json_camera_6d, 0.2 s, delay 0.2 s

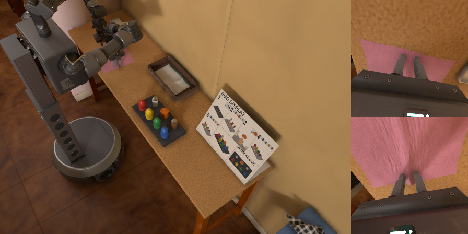R -394 -359 2055, -1 57 82, 85 -43 31, 25. L -504 -502 2155, -1 57 82, 85 -42 31, 24. Camera 1486, 1 -58 -82
{"right": {"position": [-0.394, -0.359, 2.055], "rotation": [-0.529, -0.698, 0.483, 0.849, -0.428, 0.311], "gripper": 0.025}, "left": {"position": [-0.504, -0.502, 2.155], "rotation": [-0.523, -0.702, 0.484, 0.852, -0.424, 0.306], "gripper": 0.024}}

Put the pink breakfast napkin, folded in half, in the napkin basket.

{"right": {"position": [-0.393, -0.358, 2.057], "rotation": [-0.529, -0.698, 0.484, 0.849, -0.428, 0.311], "gripper": 0.014}, "left": {"position": [-0.503, -0.500, 2.159], "rotation": [-0.523, -0.702, 0.484, 0.853, -0.424, 0.306], "gripper": 0.014}}
